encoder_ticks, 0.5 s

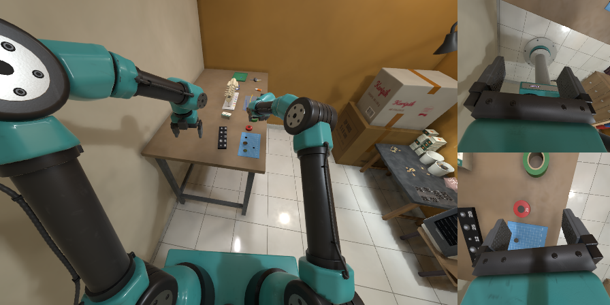R joints -10 59 69 -38 29 25, 880 -140 117, 50 8 -86, 16 -99 0, 93. L joints -16 22 110 -23 56 31, 550 206 257, 0 0 -100, 0 -100 0, 94. Camera 49 4 699, 67 3 -74, 5 -100 0
1937,2718,2830,1616,2377,2329,93,1866,2297,3305,1782,2682,2396,94

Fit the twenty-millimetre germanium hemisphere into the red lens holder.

1945,2675,2876,1619,2372,2322,94,1866,2296,3305,1781,2682,2397,94
